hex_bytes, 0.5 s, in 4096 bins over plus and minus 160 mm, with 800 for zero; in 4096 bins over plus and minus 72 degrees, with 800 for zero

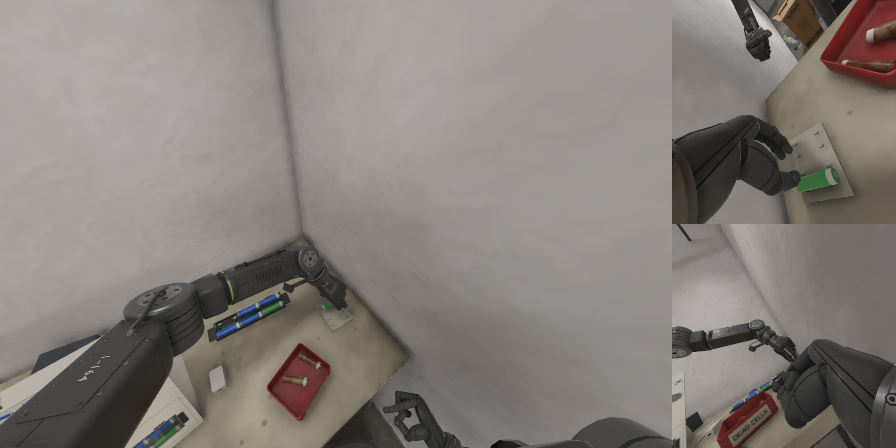R 111 619 95, -98 8 16, 12 -34 93, 0, tips 17 37 68, 15 37 103, 5 36 63, -8 34 56, -19 33 50. L -8 635 356, 5 96 27, -79 -13 60, 23, tips 13 -22 104, 20 -57 105, 5 -57 106, -8 -33 56, -18 -33 50. Base. Camera 703, 0 67 75, 100 0 0

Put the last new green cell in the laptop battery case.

800800800800800800FFF8008008008008008008008008008008008008008008007E18A88B27EF7C397EB94800800800800800800800800800800800800800800800800800800
